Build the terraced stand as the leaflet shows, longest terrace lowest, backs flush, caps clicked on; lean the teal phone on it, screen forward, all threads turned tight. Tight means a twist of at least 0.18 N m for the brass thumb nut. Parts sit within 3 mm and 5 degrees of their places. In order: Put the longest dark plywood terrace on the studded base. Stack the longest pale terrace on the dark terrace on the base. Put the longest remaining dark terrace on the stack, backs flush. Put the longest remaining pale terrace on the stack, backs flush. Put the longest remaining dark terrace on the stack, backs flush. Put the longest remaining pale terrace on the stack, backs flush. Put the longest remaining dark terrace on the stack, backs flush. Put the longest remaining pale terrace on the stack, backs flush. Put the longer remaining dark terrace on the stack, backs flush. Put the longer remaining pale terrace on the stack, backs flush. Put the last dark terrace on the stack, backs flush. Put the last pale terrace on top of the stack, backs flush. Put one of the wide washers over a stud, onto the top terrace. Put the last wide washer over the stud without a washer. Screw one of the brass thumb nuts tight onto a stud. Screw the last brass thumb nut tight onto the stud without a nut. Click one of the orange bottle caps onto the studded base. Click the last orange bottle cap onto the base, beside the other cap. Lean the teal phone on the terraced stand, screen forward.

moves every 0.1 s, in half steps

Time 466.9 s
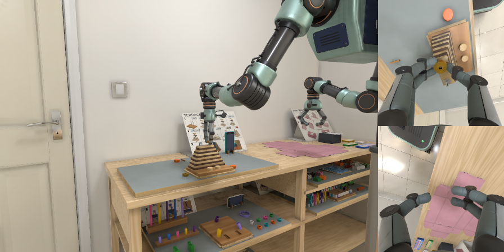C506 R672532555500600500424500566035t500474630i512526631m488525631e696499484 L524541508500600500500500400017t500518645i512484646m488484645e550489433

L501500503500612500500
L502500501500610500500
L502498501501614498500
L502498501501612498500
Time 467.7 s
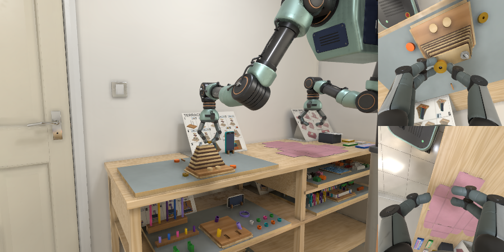C506 R672532554500600500424500566035t500474630i512526631m488525631e696499484 L524541508500600499400500506017t500519645i512484646m488484645e550489433

L504498502500612500500
L504498502500612500500
L504498502500614500500
L504498502501606498500
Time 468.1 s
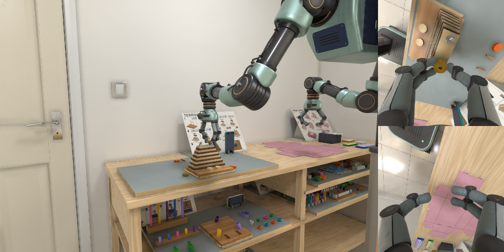C506 R672532555500600500424500566035t500474630i512526631m488525631e696499484 L524541508499600499435500576017t500518645i512484646m488484645e551489433

L504498502503566499500
hold
L503498499500504500500
hold
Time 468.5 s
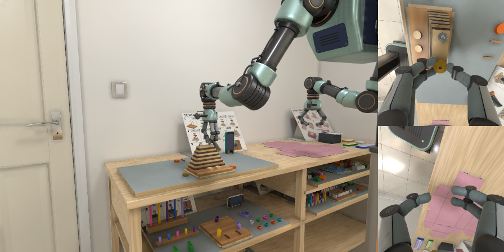C506 R672532555500600500424500566035t500474630i512526631m488525631e696499483 L524541508500600500452500588017t500518645i512484646m488484645e550489433

hold
L504498502502498501500t500489496i500507498m500507498
L502498501502488501500t500496499i500503499m500502499
L503498499500450500500t500501500i500499500m500499500
